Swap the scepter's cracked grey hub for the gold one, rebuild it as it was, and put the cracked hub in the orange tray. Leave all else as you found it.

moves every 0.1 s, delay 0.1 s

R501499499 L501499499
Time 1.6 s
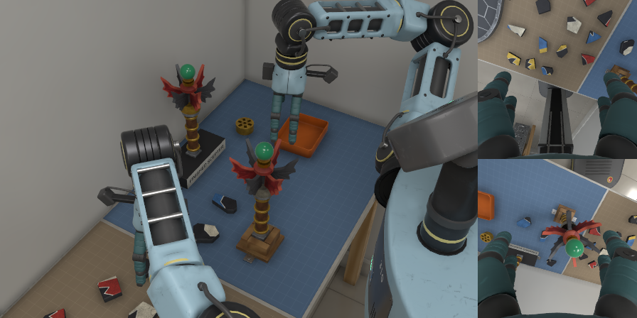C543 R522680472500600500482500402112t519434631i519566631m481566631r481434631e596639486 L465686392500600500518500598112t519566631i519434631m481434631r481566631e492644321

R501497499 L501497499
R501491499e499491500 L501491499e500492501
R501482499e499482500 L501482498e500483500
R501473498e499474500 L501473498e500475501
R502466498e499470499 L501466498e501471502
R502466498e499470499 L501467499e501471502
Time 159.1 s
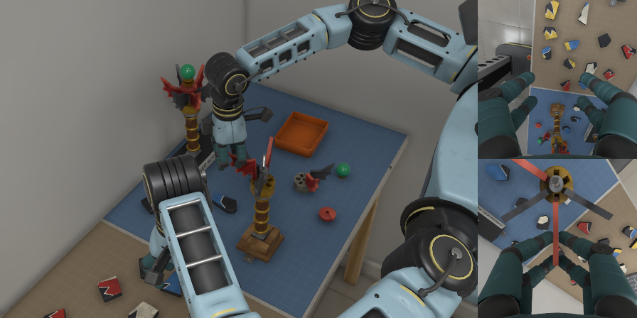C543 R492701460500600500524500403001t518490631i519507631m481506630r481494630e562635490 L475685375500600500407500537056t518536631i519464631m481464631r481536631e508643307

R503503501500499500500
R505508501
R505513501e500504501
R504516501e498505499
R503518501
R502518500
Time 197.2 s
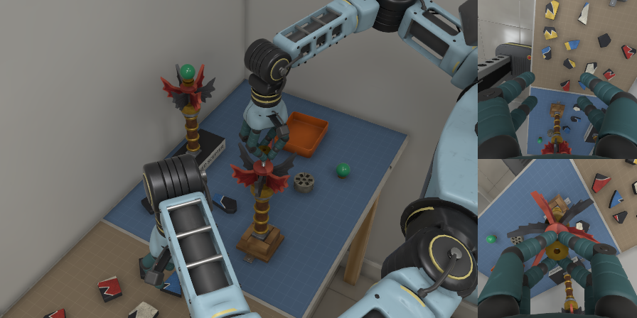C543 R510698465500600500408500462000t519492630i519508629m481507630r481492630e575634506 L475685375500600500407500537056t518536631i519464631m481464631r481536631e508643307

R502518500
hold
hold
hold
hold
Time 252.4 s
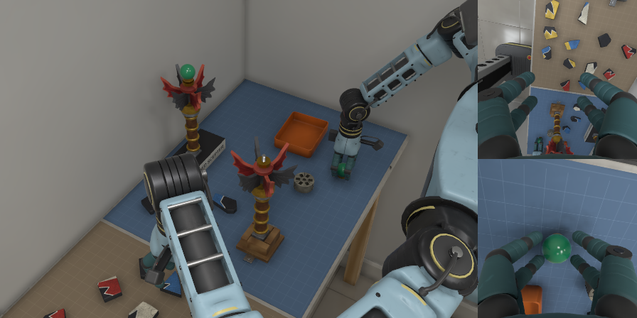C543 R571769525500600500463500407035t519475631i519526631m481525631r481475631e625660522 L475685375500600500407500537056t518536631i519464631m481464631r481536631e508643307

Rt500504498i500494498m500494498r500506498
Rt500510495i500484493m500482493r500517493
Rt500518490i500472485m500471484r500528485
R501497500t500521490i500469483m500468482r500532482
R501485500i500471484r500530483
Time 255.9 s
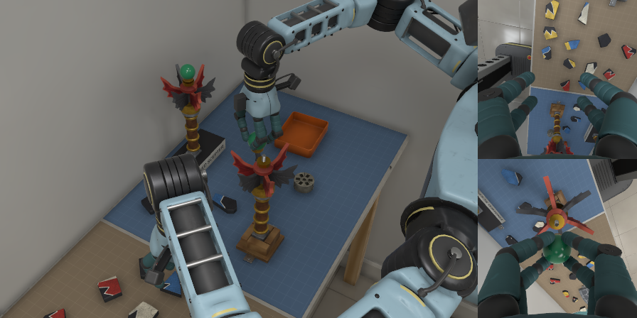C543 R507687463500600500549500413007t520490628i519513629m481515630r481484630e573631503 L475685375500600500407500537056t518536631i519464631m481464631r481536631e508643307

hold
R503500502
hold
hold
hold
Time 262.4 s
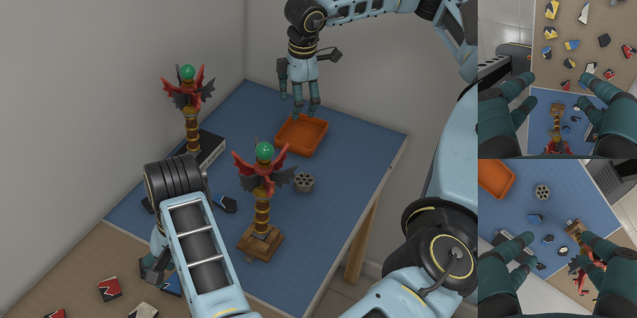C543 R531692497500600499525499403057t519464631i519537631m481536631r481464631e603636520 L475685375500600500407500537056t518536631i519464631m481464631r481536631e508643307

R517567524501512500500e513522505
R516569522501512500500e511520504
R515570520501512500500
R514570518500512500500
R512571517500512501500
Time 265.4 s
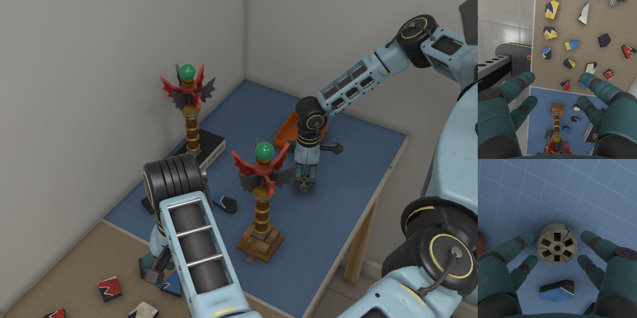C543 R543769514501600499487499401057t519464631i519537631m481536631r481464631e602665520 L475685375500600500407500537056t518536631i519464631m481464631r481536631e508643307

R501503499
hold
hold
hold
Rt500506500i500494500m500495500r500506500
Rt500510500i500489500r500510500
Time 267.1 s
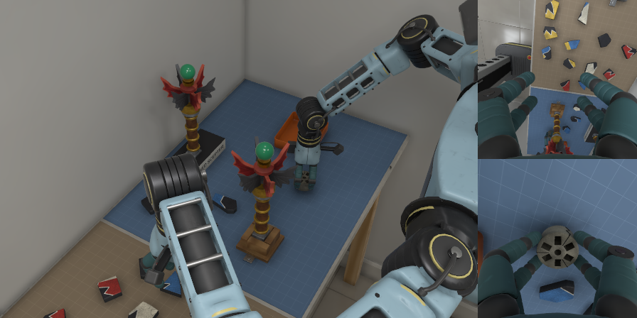C543 R543767515500600500487500401039t519473631i519528631m481529631r481472631e603664520 L475685375500600500407500537056t518536631i519464631m481464631r481536631e508643307

R505465543500510500500
R507479558500512500500e510490503
R507490568500514500500
R507496572500515500500
R508498573501516500500
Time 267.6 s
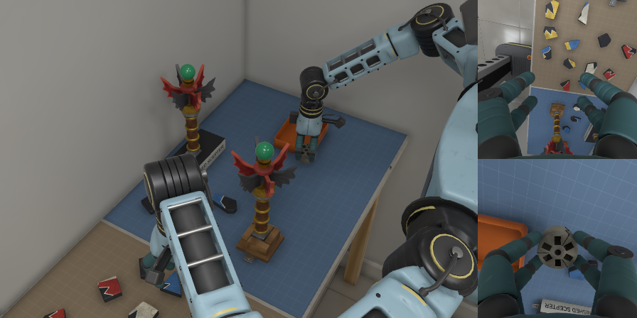C543 R545755534500600499473500404038t519474631i519527631m481528631r481473631e608659522 L475685375500600500407500537056t518536631i519464631m481464631r481536631e508643307

R508498571501516500500
R508498562501514500500
R507498549501511500500
R504499531
R502499516
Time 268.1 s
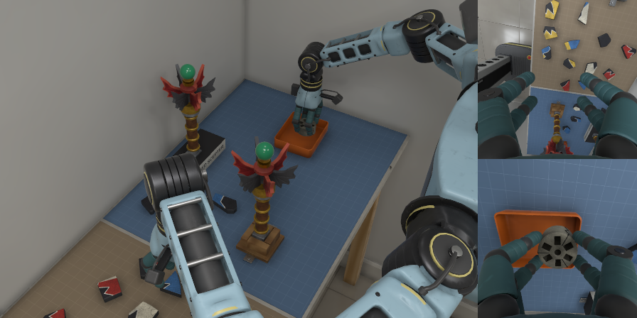C543 R547754557500600499456499410037t519474631i519527631m481528631r481473631e604663520 L475685375500600500407500537056t518536631i519464631m481464631r481536631e508643307

hold
R501500501501501500500
hold
hold
R502510500
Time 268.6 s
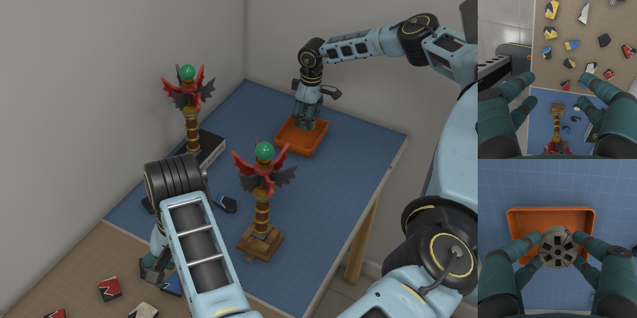C543 R548754561500600500454500411037t519474631i519527631m481528631r481474631e602664520 L475685375500600500407500537056t518536631i519464631m481464631r481536631e508643307

R503521500
R502531500
R502536500
R501532499
R501525499
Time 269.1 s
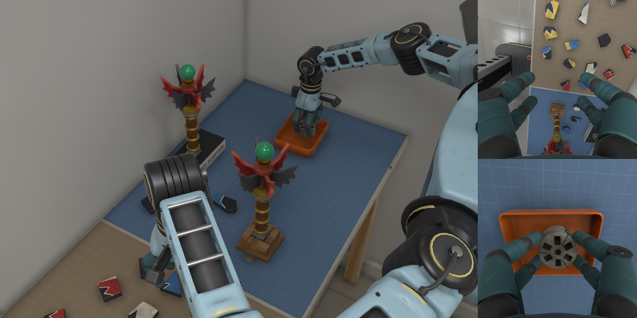C543 R548764562500600500453500411036t519474631i519526631m481528631r481474631e596672515 L475685375500600500407500537056t518536631i519464631m481464631r481536631e508643307

R501515499
hold
R501502499
hold
hold
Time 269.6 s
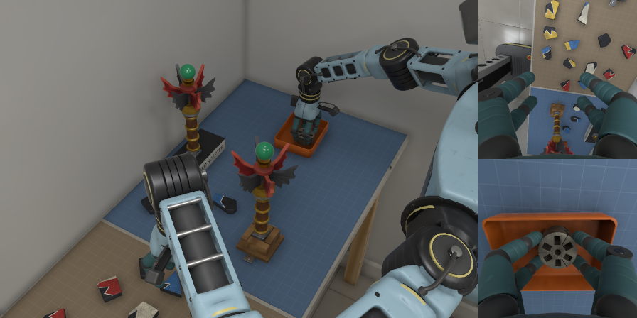C543 R548769562500600500453500412036t519474631i519526631m481527631r481474631e592676512 L475685375500600500407500537056t518536631i519464631m481464631r481536631e508643307

Ri500496499
hold
hold
R502499498
hold
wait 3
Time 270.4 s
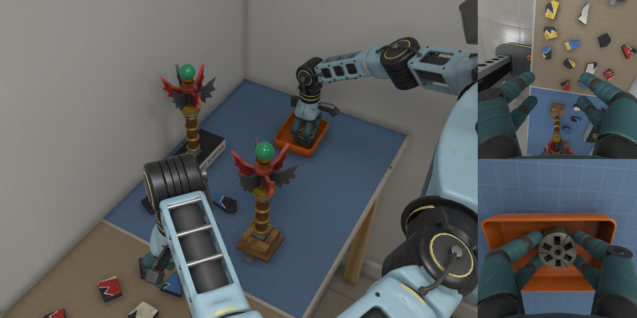C543 R548769562500600500454500411036t519474631i519526631m481527631r481474631e593675513 L475685375500600500407500537056t518536631i519464631m481464631r481536631e508643307

Rt500502500i500497500m500497500r500504499
Rt500501500i500499500m500499500r500501500
R501498499t500499500i500501500m500501500r500499500
R501496499t500496500i500503500m500503500r500496500
R501487499t500494500i500505500m500505500r500495500
R501476499t500488500i500512500m500512500r500488500
R502459498i500510500m500509500r500490500
R504447495t500494500
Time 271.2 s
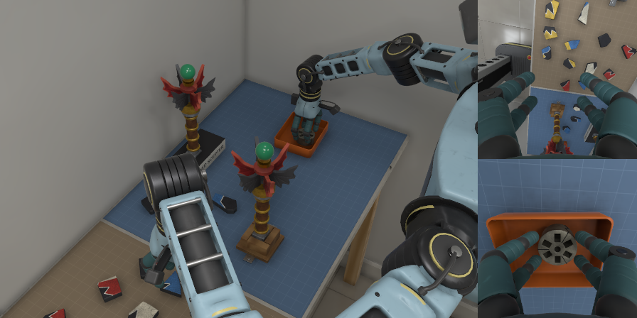C543 R548765562500600500453500411053t519465631i519534631m481535631r481466631e598670517 L475685375500600500407500537056t518536631i519464631m481464631r481536631e508643307

R508440489t500498500
R512438482
R518441475
R521446470
R520455471
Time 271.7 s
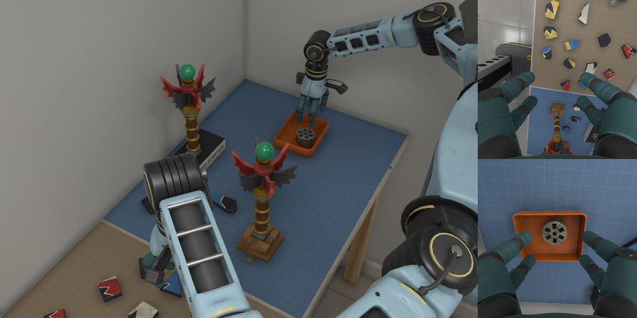C543 R551745558500600501453501412061t519461631i519538631m481539631r481461631e611657523 L475685375500600500407500537056t518536631i519464631m481464631r481536631e508643307

R516465476
R511478484
hold
hold
hold
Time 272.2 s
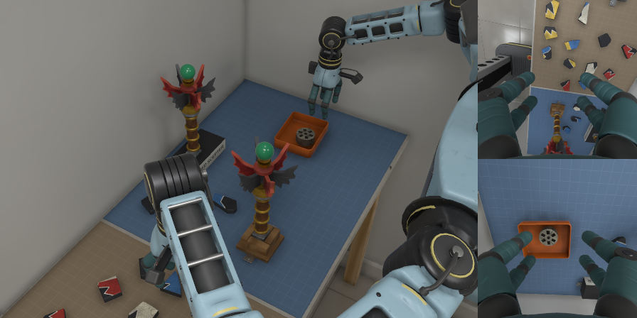C543 R556732549500600501453501412061t519461631i519538631m481539631r481461631e624652523 L476685375500600500407500537056t518536631i519464631m481464631r481536631e508643307

hold
hold
hold
hold
hold
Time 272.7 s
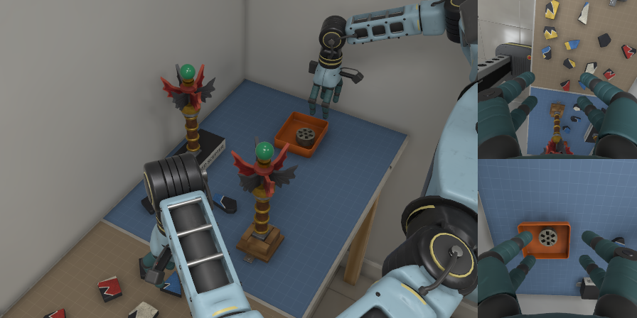C543 R557732549500600500453500412061t519461631i519538631m481539631r481461631e624652523 L475685375500600500407500537056t518536631i519464631m481464631r481536631e508643307

hold
hold
hold
hold
hold
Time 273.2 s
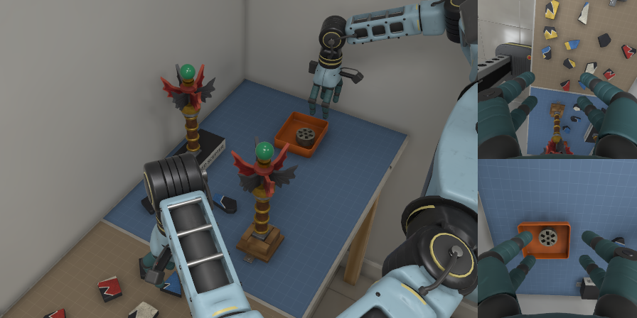C543 R557732549500600500453500412061t519461631i519538631m481539631r481461631e624652523 L475685375500600500407500537056t518536631i519464631m481464631r481536631e508643307

done
